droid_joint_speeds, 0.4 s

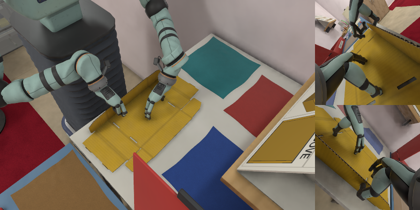R joints 23 28 -52 116 30 -102 94, 389 -85 42, 3 0 -100, 100 2 3, 26, tips 14 13 90, 13 67 92, 5 37 63. L joints 34 17 -32 78 81 -80 -27, 460 37 13, 1 -2 -100, -16 99 -2, 81, tips 13 7 102, 18 -89 104, 4 -90 105. Torso joints 314. Base. Camera 851 -333 780, -42 41 -81, 71 71 -1

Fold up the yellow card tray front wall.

[-0.08, 0.03, -0.08, 0.09, -0.22, 0.05, 0.06, 0.66, 0.000, 0.000, 0.000, 0.000, 0.000, 0.000, 0.000, 0.000, 0.000, 0.00, 0.00, 0.00, 0.00, 0.00, 0.00, 0.00, 0.15, 0.000, 0.000, 0.000, 0.000, 0.000, 0.000, 0.000, 0.000, 0.000, 0.000, 0.000, 0.000, 0.000]
